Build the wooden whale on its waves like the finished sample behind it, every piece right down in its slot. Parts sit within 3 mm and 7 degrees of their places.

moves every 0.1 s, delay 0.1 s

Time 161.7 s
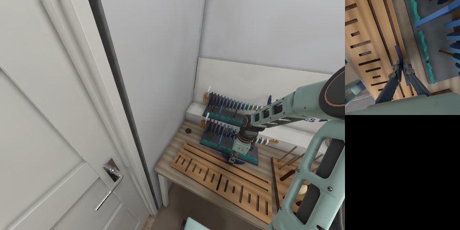C540 R585656341500600500553500585007e572521284

R516457504500513500500
R521461505500517501500
R523469505499518501500
R524476505499518500500
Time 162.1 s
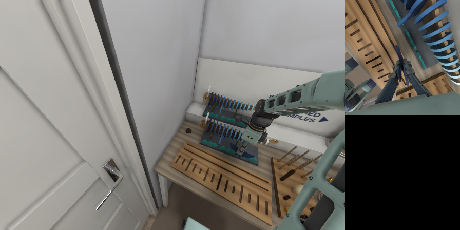C540 R593638343500600500569500572007e569515276

R523480505500519499500
R523483505500518500500
R523484505500518500500
R524486505500518500500
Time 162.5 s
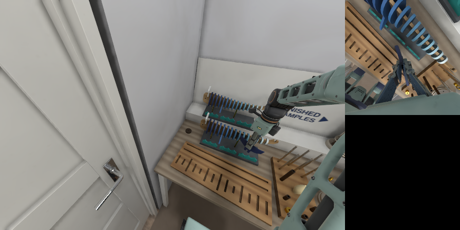C540 R603629345499600500586501551007e570515276

R523488505500518500500
R524489505500518500500
R524489506500519500500
R524489505500518499500
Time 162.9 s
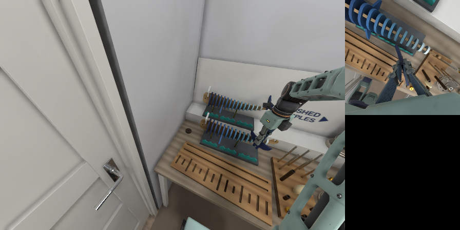C540 R613624347499600500597501525007e572517277

R523490505499518499500
R523490505500518500500
R523491506500518500500
R524490505500518500500
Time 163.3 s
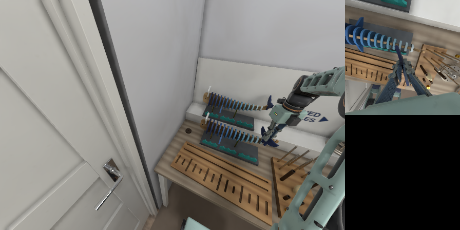C540 R623619349499600500600501498007e575520281

R524491505500519500500
R524491505500519500500
R522493505500517499500
R521495505500516499500
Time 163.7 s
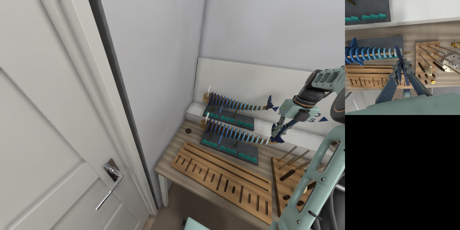C540 R634615352499600499596501471007e580525285

R516498503500512500500
R510501502500507500500
R504501501500504499500
hold
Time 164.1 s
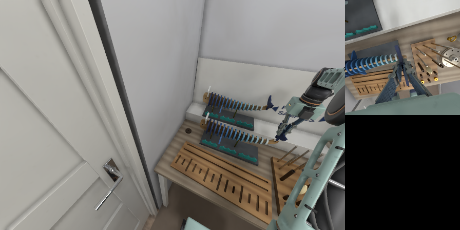C540 R639615353499600499590500456007e583529288

hold
hold
R501504499500499500500
R502508499500499499500
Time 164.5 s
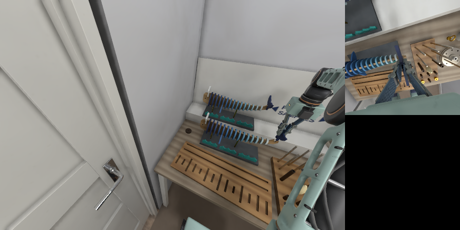C540 R639615353500600499590500455007e583529288

R502510499
R500511500
R500513500
R500513499
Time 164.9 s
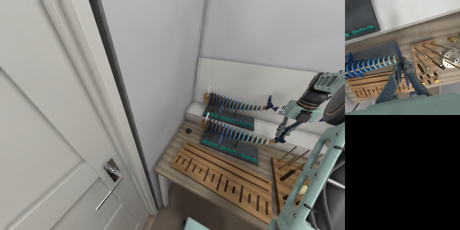C540 R640620353501600500590499456007e583529288

R500511499
R501512499500500500500
R501507499
hold
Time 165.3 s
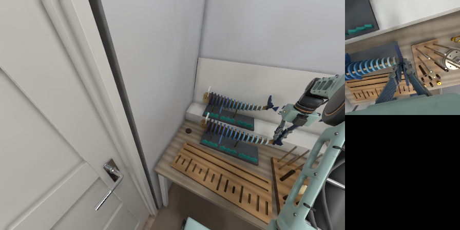C540 R640624353501600500590500456007e584530289

hold
R501501499500500500512
hold
R501500499
hold
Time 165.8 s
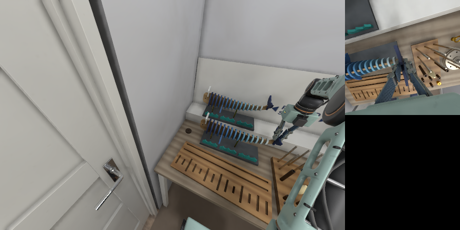C540 R640624353500600500590500456017e584530289

R500496500
R500490500
R500478500
R500465501
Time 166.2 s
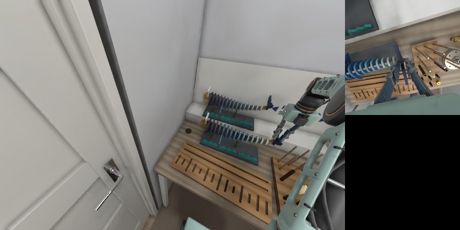C540 R640623353500600500590500456019e583529288

R500458500500500500505
R500456500
R500463500499500500506
R500474500
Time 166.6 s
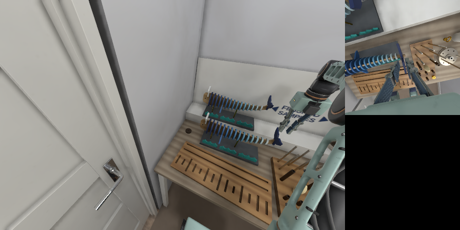C540 R640606353501600500590499456024e582527286

R500487500
R500495500
hold
hold
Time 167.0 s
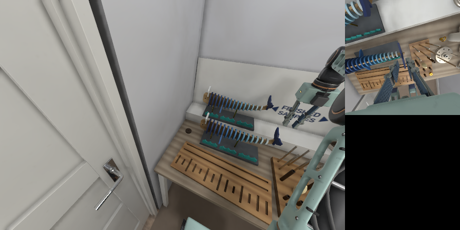C540 R640598353501600499590499456025e582527286

hold
hold
hold
hold
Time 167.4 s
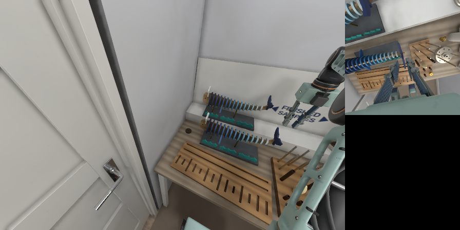C540 R640598353501600499590499456025e582527286

hold
hold
hold
hold
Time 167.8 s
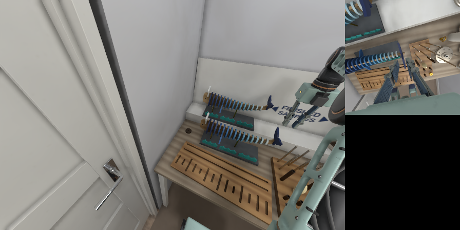C540 R640598353501600499590499456025e582527286

done
